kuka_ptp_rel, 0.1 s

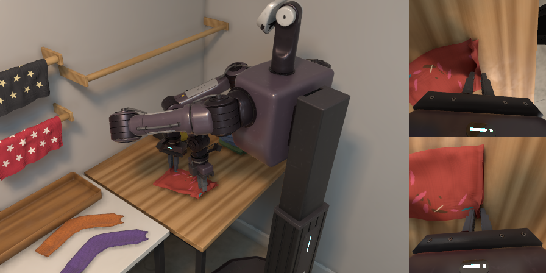R joints 78 -18 -113 50 -67 7 47, 448 134 814, -6 3 -100, 91 41 -4, 13. L joints 74 44 -110 127 -70 -22 73, 252 135 834, -11 -4 -99, -99 13 11, 16. Torso joints 770. Base. Camera -626 895 1822, 63 -55 -54, -64 -77 3

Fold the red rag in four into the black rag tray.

R: PTP_REL {A1 0.05, A2 0.31, A3 0.13, A4 0.63, A5 -0.01, A6 -0.25, A7 0.25}
R: GRIP(12.9)
L: PTP_REL {A1 -0.42, A2 -0.21, A3 -0.23, A4 -0.47, A5 0.42, A6 -0.40, A7 -0.35}
